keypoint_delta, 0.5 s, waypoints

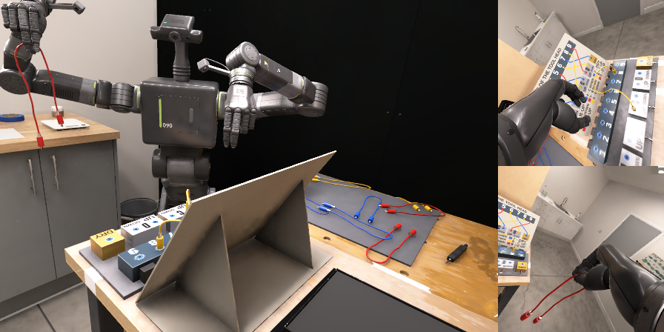R -529 0 783, 14 90 -40, 29 -43 -86, 0, tips 16 42 125, 24 47 125, 7 47 125, -10 43 56, -22 42 51. L -32 180 741, -3 100 0, -6 0 100, 27, tips 15 -26 124, 23 -68 125, 6 -68 126, -10 -40 66, -21 -39 59. Base. Camera 1292, 3 32 95, 100 -8 0

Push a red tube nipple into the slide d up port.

R499495507500501500500501500t501513495i498494498m499494497r500500500l501499500 L500500500500500504500500495t500500500i500500500m500500500r500500500l500500500 B500500500
